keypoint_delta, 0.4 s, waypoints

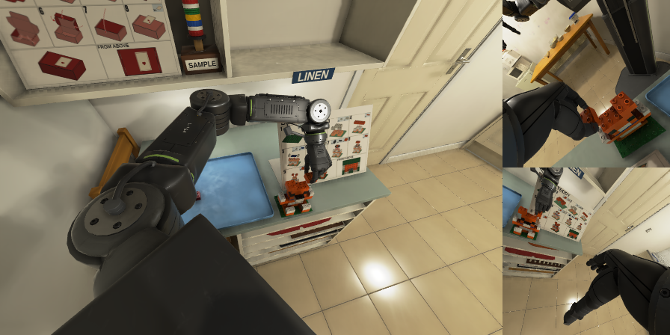R 379 247 -24, 0 100 0, 34 0 94, 81, tips 13 -10 103, 18 89 104, 3 90 105, -11 90 102, -24 88 86. L 191 437 344, 0 100 0, -22 0 98, 15, tips 13 -20 104, 12 -58 105, 5 -37 53, -9 -35 48, -18 -34 43. Base. Head 43 49. Camera 613, 0 75 66, 100 0 0

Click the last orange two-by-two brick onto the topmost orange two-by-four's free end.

R500500500t500500500 L500513501503500486497500514t503468487i505531486m500500500r500500500l500500500 B500500500 E499500
